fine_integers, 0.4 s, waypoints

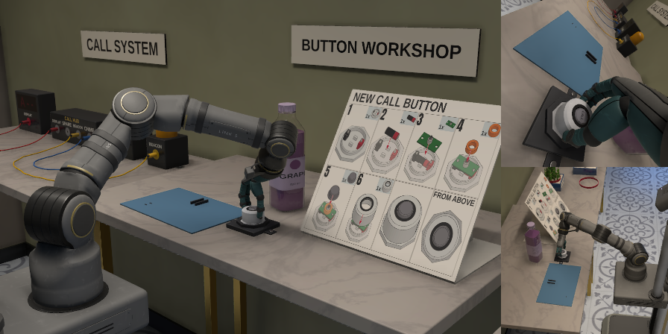R 509 -69 42, 0 0 -100, 29 96 0, 45, tips 14 9 105, 20 67 105, 5 66 105. Base. Camera -470 -984 513, 70 66 -26, 68 -73 -1
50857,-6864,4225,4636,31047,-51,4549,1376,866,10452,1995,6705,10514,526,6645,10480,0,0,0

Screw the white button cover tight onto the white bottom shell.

50791,-6883,4199,13528,28330,-79,3071,1413,3450,9973,1903,5468,10340,506,5324,10198,53,-81,11
